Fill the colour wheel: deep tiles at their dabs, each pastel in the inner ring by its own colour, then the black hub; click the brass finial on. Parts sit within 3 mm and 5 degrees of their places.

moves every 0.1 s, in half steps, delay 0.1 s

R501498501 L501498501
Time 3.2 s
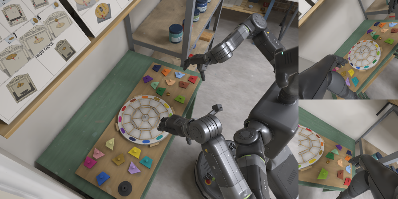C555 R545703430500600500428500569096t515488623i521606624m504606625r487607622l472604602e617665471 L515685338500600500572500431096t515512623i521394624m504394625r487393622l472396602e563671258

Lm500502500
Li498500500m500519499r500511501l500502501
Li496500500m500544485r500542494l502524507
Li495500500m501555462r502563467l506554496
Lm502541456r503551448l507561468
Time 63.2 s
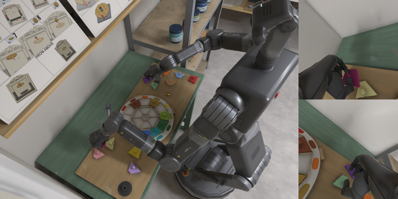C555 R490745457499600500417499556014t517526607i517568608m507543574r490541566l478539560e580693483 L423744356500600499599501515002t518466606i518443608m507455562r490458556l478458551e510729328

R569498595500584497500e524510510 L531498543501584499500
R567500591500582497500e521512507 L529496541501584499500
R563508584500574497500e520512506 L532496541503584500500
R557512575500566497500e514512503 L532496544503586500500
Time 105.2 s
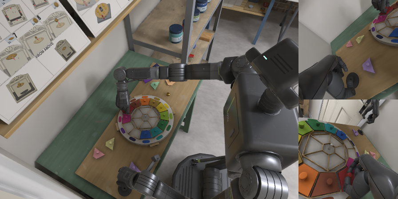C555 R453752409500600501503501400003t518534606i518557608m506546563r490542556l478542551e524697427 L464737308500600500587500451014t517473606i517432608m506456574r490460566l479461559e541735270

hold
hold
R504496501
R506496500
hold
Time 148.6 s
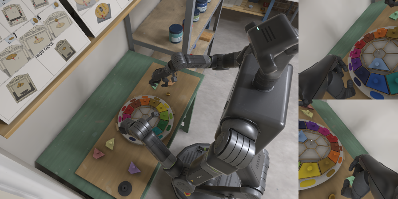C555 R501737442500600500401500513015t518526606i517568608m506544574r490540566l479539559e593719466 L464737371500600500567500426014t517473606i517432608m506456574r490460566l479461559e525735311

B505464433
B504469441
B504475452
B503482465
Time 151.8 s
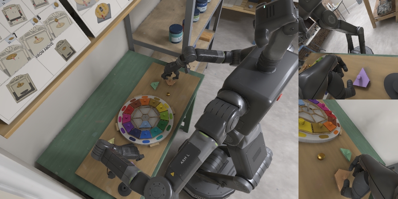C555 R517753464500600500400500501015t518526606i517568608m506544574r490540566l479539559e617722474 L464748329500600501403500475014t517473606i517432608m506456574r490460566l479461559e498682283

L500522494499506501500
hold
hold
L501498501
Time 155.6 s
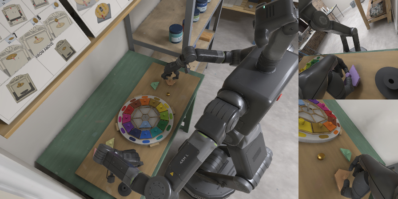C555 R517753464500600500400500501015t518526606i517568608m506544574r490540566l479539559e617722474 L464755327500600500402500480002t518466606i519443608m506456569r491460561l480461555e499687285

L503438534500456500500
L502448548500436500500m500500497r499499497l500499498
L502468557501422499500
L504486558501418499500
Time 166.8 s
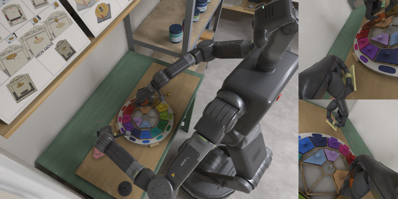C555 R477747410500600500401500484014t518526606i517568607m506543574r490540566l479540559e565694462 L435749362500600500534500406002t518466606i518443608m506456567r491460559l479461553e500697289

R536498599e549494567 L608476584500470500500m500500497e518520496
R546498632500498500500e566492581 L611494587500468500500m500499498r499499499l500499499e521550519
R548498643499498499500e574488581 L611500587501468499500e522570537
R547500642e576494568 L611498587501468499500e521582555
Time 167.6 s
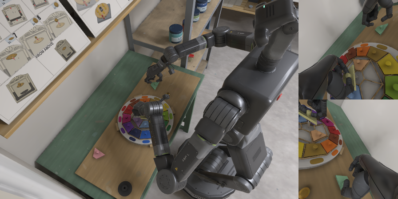C555 R491747454500600500402500481014t518526606i517568607m506543574r490540566l479539560e588691486 L477744394500600500568500427002t518466606i518443608m506455563r490458556l478458551e509716302

R507528516 L552528539500486500500
R504516501 L530530521500492500500
L514526509
L504516501
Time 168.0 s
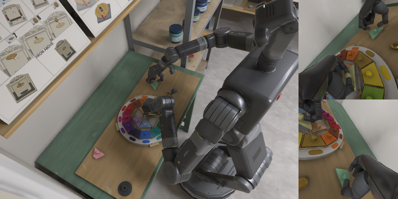C555 R492753458500600500402500481014t518526606i517568607m506543574r490540566l479539560e590693486 L488750403500600500577500436002t518466606i518443608m506455563r490457556l478458551e515726312

L501508499
hold
R501498501
hold
L503498500499500501500
R501506499 L501498499499496501500
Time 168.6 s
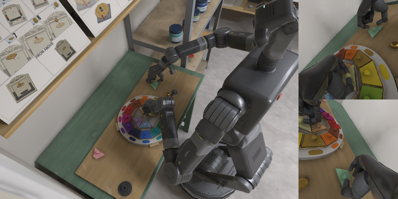C555 R492753458500600500402500481014t518526606i517568607m506543574r490540566l479539560e590693486 L488752403501600500576500436002t518466606i518443608m506455563r490457556l478458551e516727312

R501514499 L501500499500492500500
R501522499 L501506499
R503520500 L503510500
R503518500 L503510500
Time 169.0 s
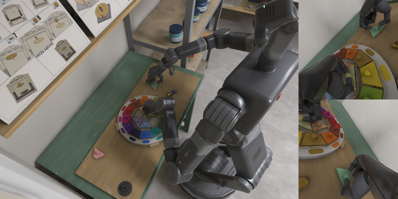C555 R492756458500600500402500481014t518526606i517568607m506543574r490540566l479539560e590695486 L488752403500600500579500438002t518466606i518443608m506455563r490457556l478458551e517727313

R501510501 L503508500
R500504500
hold
hold
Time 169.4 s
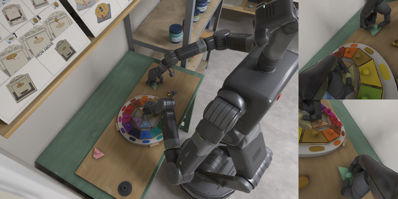C555 R492758458500600500402500481014t518526606i517568607m506543574r490540566l479539560e590696485 L488754403500600500579500438002t517466606i518443608m506455563r490457556l478458551e518728312

hold
Rt500505500i501495500 Lt501497499i501503499
Lt501500500i500501500
Ri501495500 Lt500501500i500499500
Ri500495500 Lt500502500i500499500
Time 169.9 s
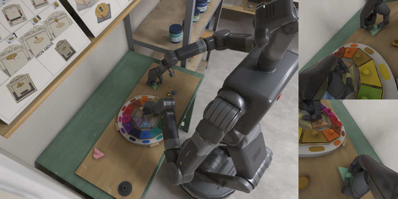C555 R492758458500600500402500481009t518529606i518564608m506543574r490540566l479539560e590696485 L488754403500600500579500438003t518467607i519442609m506455563r490457556l478458551e518728312

Rt500501500i500495500 Lt500503500i500498499
R503498500t500502500i500495500 Lt500503501i500497500
Rt500503500i501495500 Lt499508500i498490499m500501504r500500503l500501503
Rt500501500i500499500 Lt500505500i499492500m500502507r500501504
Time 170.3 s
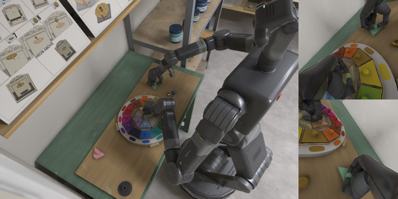C555 R492758458500600500402500481004t518532606i518559608m506543574r490540566l479539560e590696485 L488754403500600500579500438008t518470607i518439608m506455563r490457556l478458551e518728312

Rt500501499i500498498m500500499r500500499l500500499 Lt499502499m500502507r500503504l501502506
Rt501503498i501496497m500500497r500500497l501500498 Lt500499500i500499500m500500506r500502505l500501503
Rt500505497i501494496l501500497 Lm500499504r500500504l500500503
Rt500505498i501495498m500500497r500500497 Lm500499503r500500504l500500502
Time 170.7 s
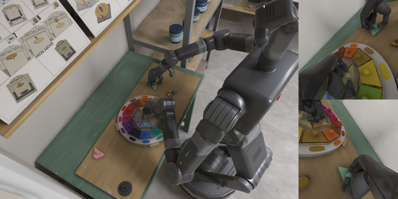C555 R492758458500600500402500481003t518533606i519558607m506543572r490540564l479539558e590696485 L488754403500600500579500438014t517474607i517432608m506457572r490460562l478460556e518728312

R503492500t500505498i501494498m500500497r500500497l501500497 L501490501
R503480500m500500497r500500497 L501480501m500500501r500500502
R500462492m500500497r500500497l500501498 L503464500l501500501
R499444476m500500497r500500497l500500498 L501454499r500500501
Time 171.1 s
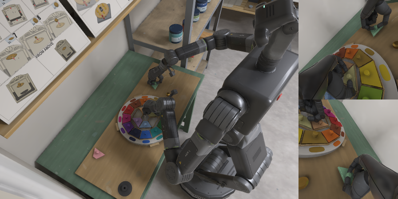C555 R492756458500600500402500481002t518534606i519558608m506543569r490540561l479539555e590696485 L488752403500600500579500438014t517474607i517432608m506456574r490460565l478460558e517728313

R498436446 L493458493499502501500
R498440412500502500500m500500497r500501497l500501498 L479476481499508501500l500501501
R498456384e459494476 L454492461500520500500
R497476374500502500500e452504463 L424500437500532500500
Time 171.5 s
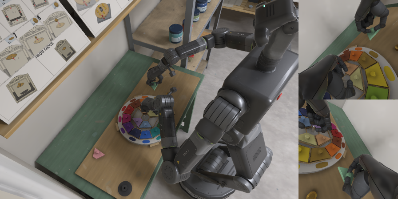C555 R491745446500600500402500482002t518534606i519558608m506543565r490540558l479540553e587693485 L485746401500600500576500435014t517474607i517432608m506456574r490460566l479461559e514726313

R495492370500502500500i501493496m500501498r499501499l500501499e448514450 L400498419500542500500
R495500370e447522440 L390498411500546500500
R497500368500502500500e445520433 L385496409501548499500
R498498373500504500500m500501499r500502499l500501499e445518427 L386496410501548499500e465394445
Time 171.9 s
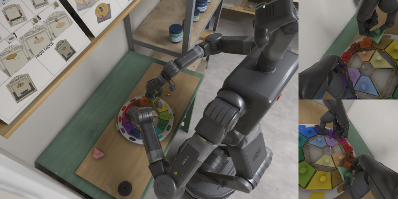C555 R490744423500600500401500483002t518534606i518558608m506544563r490541557l478541551e577695476 L468746387500600499558499419014t517474607i517432608m506456574r490460566l479461559e506708294

R497500380e450516423 L385494411500546500500e471424473
R497508391e457516425 L385496411500546500500e472460500
R499518414e469516435 L385494411501546501500e469490525
R500526443500502500500e483516452 L389496413501548501500
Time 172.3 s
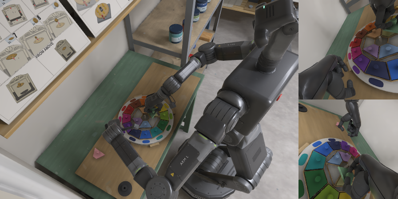C555 R489745399500600500401500485003t518534606i518558608m506545562r490543556l478542551e567698461 L445746369500600499530499405014t517474607i517432608m506456574r490460566l479461559e499692287

R502528470 L399498420501546501500
R503526489 L410504431500540500500
R501518499 L426512441500532500500
L448524459499524501500
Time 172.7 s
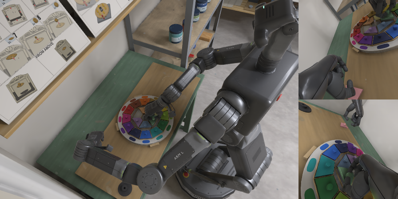C555 R489751390500600500401500486003t518534606i518558608m506545562r490543556l478542551e566701455 L421746351500600501498501400014t517474607i517432608m506456574r490460566l479461559e491694299

L471530473497516500500
L489528486
L500520494
L504510499
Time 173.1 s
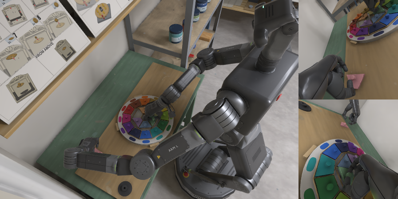C555 R489751391500600500401500485003t518534606i518558608m506545562r490543556l478542551e566702454 L415752346501600501488501401014t517474607i517432608m506456574r490460566l479461559e484693311

L504502499499500501500
R503498500
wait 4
L506496500
hold
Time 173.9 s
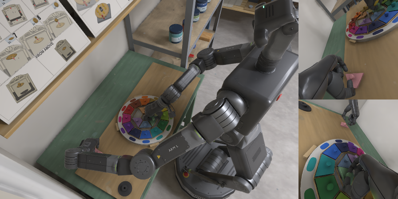C555 R489751391500600500401500485003t518534606i518558608m506545562r490543556l478542551e566702454 L415753346500600500488500401014t517474607i517432608m506456574r490460566l479461559e484694312

hold
hold
R503500500500496500500 L503502500
R504502501500494500500 L503512500
R503506503 L504520501
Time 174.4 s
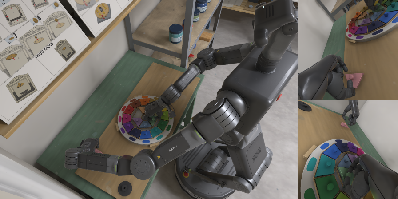C555 R489751390500600500401500485003t518534606i518558608m506545562r490543556l478542551e566702454 L415753346500600500488500401014t517474607i517432608m506456574r490460566l479461559e484694311

R503510503 L504520501
R503510500 L503514503
R503506500 L503510500
R501502499
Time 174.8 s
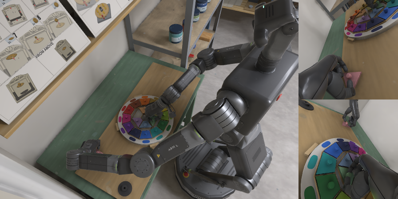C555 R489754391501600500401501483003t518534606i518558608m506545562r490543556l478542551e566702455 L416757346500600500488500401014t517474607i517432608m506456574r490460566l479461559e484695314

hold
hold
hold
Rt500502499i500497499 Lt500495500i500505500
Rt500499500i500499500
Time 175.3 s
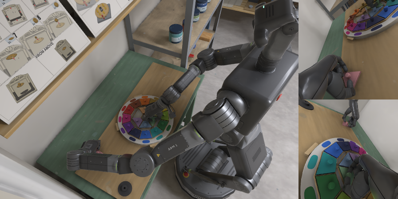C555 R489754391500600500401500483003t518534606i518557607m506545562r490543556l478542551e566703454 L415758346500600500488500401014t517474607i517432608m506456574r490460566l479461559e483695314

Ri500501500 Li500505500
Rt500498500i500501500 Li500505500
Rt500498500i500502499 Li500505500
Rt500497501i500503500 Lt500498500i500505500
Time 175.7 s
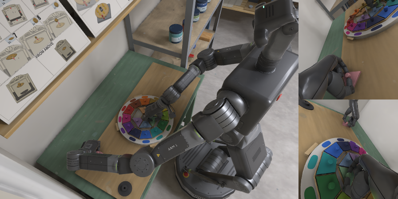C555 R489754391500600500401500483005t518532606i518559608m506545562r490543556l478542551e566703454 L415758346500600500488500401006t517469607i518439608m506456574r490460566l479461559e483695314

Rt500492501i499511500m500499504r500498504l500498503 Lt500497500i501505500
Rt499491500i498511500m500498507l500499503 Lt500496500i500501500
Rm500499508r500498507l501498506 Lt501499498i501502498
Rm500499507l501499503 Lt501497497i501504497m500500498r500500498l500500498
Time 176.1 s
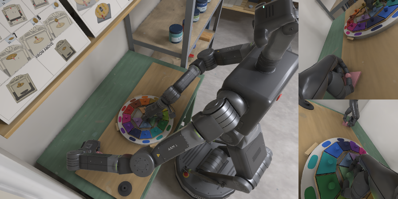C555 R489754391500600500401501483018t517524607i517570608m506543567r490541559l478541553e566703454 L415758346500600500488500401003t517467607i518441609m506456574r490460566l479461559e483695314

Ri500501500m500500505 Lt501496496i501507496m500500497r500500497l501500497
Rr500500502l500500502 Lm500500497
R504490501r500500502 L504490501t500495498i501507497m500500497r500500497l501499497
R504478501r500500502 L504478501m500500497r500500497
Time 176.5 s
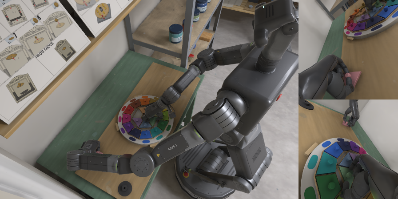C555 R489754391501600500401501483021t517522606i517571607m506543573r490541564l478540557e566703454 L415758346500600500488500401002t518466605i518442607m507456571r490460563l479461557e483695314

R503464500m500500501r500500502l500500502 L508460506499494501500m500500497l500500498
R503454500 L518444516499486501500m500500497r500500497l500500498
R506460506 L532440530500472500500
R511476517l501499501 L546446547501458501500m500500497r500499497l500499498
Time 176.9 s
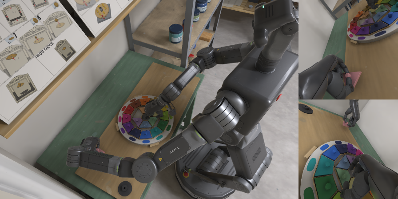C555 R489749391500600500401500483021t517522606i517571607m506543574r490541566l478540559e566701455 L416752348500600499492499400002t518466606i518443608m507456568r490460560l479460554e486695308

R515492530 L559456560501448501500
R525496551e522494545 L566472570500442500500m500500497l500499498e539472428
R535498572499498501500e538494564 L569486576501438499500m500499498r499499498e530474445
R545500591e552494575 L574496581501436499500e529508472
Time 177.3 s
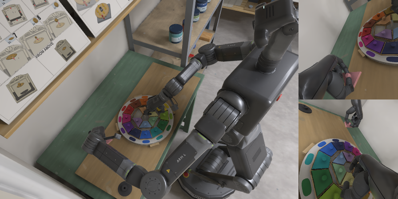C555 R492746398500600500401500483021t517522606i517571607m506543574r490541566l479539560e568700461 L428744360499600498530498405002t518466606i518443608m507456564r490459558l478459552e494691293

R547500597500498500500 L576496583503434500500e535556502
R549498601 L574498581503430500500r500498499l500499500e535584527
R551498606 L576498583503426500500e526594553
R553504611 L580498587501422501500e519600579
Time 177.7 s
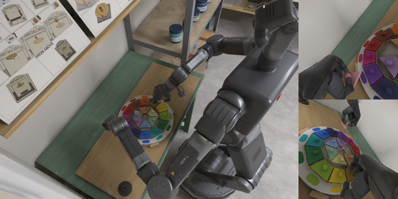C555 R501746417500600500402500482021t517522606i517571607m506543574r490541566l479539560e580698476 L443744376500600499569499427002t518466606i518443608m507455563r490458556l478458551e500699291

R550516602500498500500 L580496590501420501500e516602610
R542528585 L578498588500422500500
R531536560 L571506581500430500500
R520538537 L562514568497442500500
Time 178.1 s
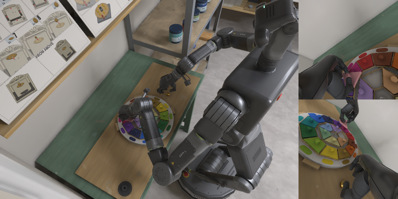C555 R510750436499600500402499481021t517522606i517571607m506543574r490541566l479539560e596696488 L458744393500600501596500472002t518466606i518443608m507455563r490457556l478458551e504718310

R510530516 L543524547497458500500
R503520503 L527530527497474500500
L513530510
L506520503
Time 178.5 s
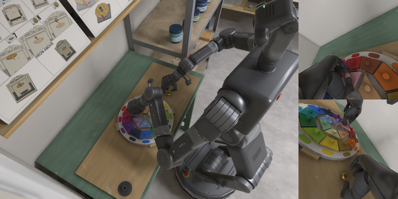C555 R512755439500600500402500481021t517522606i517571607m506543574r490541566l479539560e600698489 L466749402500600500600500498002t518466606i518443608m507455563r490457556l478458551e509728328

L503510500
hold
hold
hold
hold
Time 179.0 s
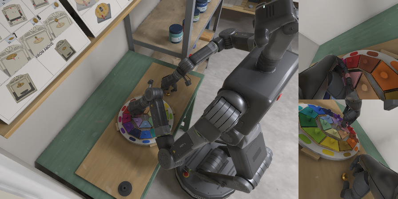C555 R512755439500600500402500481021t517522606i517571607m506543574r490541566l479539560e600698489 L466751402500600500600500498002t518466606i518443608m507455563r490457556l478458551e510728329

hold
L501498499
R501498499
L500498500
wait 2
L503498500
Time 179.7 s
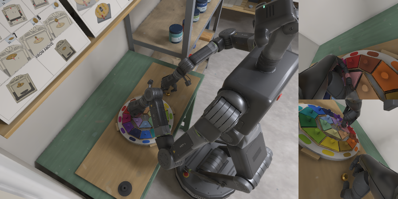C555 R512755439500600500402500481021t517522606i517571607m506543574r490541566l479539560e600698489 L466751402500600500600500498002t518466606i518443608m507455563r490457556l478458551e510728329

hold
L504500499500498500500
L504504499
L501508499500498500500
L501510499
L501508499
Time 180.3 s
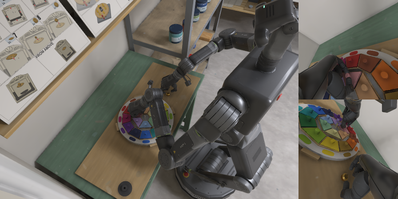C555 R512755439500600500402500481021t517522606i517571607m506543574r490541566l479539560e600698489 L466753402500600500600500499002t518466606i518443608m507455563r490457556l478458551e511729329

L503506500
hold
hold
hold
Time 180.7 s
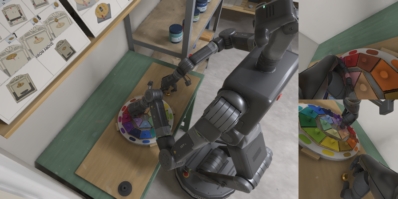C555 R512755439500600500402500481021t517522606i517571607m506543574r490541566l479539560e600698489 L466754402500600500600500499002t518466606i518443608m507455563r490457556l478458551e511729328

Lt500497499i501505498
Lt500499500i500501500
Lt500501500i500499500
Lt500502500i500499500
Lt500503500i500498499
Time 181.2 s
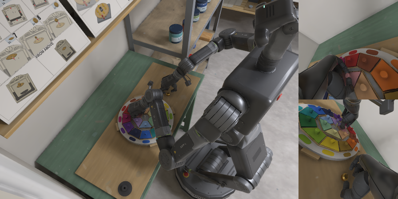C555 R512755439500600500402500481021t517522606i517571607m506543574r490541566l479539560e600698489 L466754402500600500600500499004t518467607i518441608m507455563r490457556l478458551e511729328

Lt500503500i500498499
Lt500507501i499492499m500501503r500501502l500501501
Lt499510500i498487500m500500506r500503503l500500503
Lt498510500i498486500m500500506r500502506l500501503
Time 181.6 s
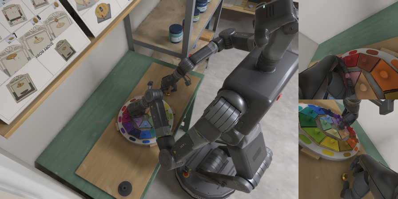C555 R512755439500600500402500481021t517522606i517571607m506543574r490541566l479539560e600698489 L466754402500600500600500499012t518473607i518436607m507456565r490458557l478459552e511729328

Lt499507499i499491500m500500506r500501504l501502506
Lm500501505
Lt500501500m500501504r500500502l500500503
L503494500r500500502l500500502
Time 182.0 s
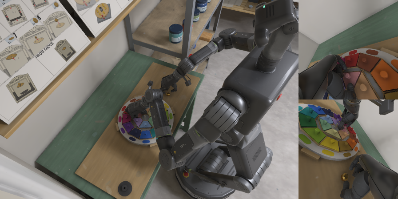C555 R512755439500600500402500481021t517522606i517571607m506543574r490541566l479539560e600698489 L466754402500600500600500499026t516481606i516425607m507456572r490459562l478461557e511729328

L503484500r500500502
L503470500r500500502
L501458499r500500502
L500456494r500500502
